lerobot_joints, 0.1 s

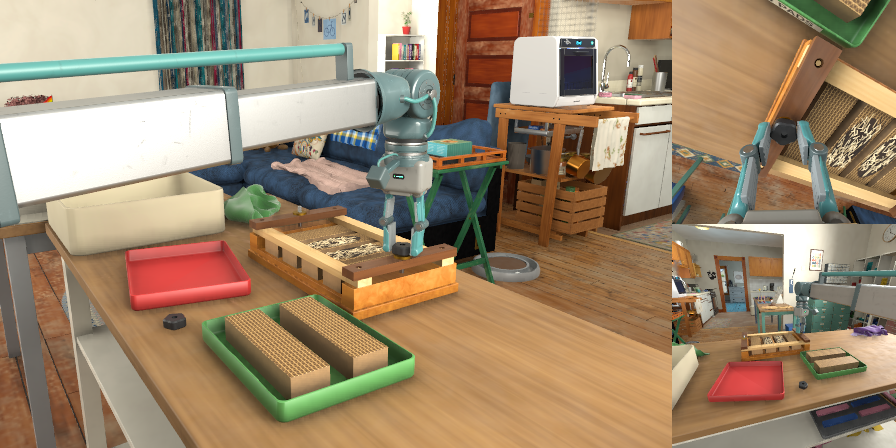R joints -11 93 207 207 0 -93 164, 905 170 901, 0 0 -100, -46 89 0, 32. Torso joints 591. Camera 332 -503 1179, 53 80 -27, 83 -55 0
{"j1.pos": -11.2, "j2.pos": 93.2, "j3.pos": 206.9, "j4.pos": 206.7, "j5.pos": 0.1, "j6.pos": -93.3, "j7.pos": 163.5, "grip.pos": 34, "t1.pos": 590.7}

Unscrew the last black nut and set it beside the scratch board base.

{"j1.pos": -11.3, "j2.pos": 93.2, "j3.pos": 206.9, "j4.pos": 206.7, "j5.pos": 0.0, "j6.pos": -93.3, "j7.pos": 144.1, "grip.pos": 29, "t1.pos": 590.7}
